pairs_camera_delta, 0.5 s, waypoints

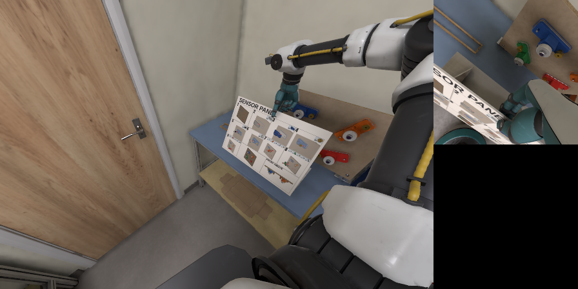R 245 -127 614, -36 88 32, 62 -3 78, 0, tips 15 40 124, 23 52 125, 6 51 124, -10 43 56, -22 42 51. Base. Head -30 42. Camera 1543, 0 -74 -67

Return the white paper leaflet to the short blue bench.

position x=+0 y=+0 z=-1 rotation rx=-0.1 ry=-0.1 rz=+0.1 thumb thumb_x=+4 thumb_y=+36 thumb_z=-20 index index_x=-3 index_y=-15 index_z=-7 middle middle_x=-2 middle_y=-17 middle_z=-10 ring ring_x=+0 ring_y=+0 ring_z=+0 little little_x=+0 little_y=+0 little_z=+0 | base forward=+44 left=-27 turn_left=+1.9
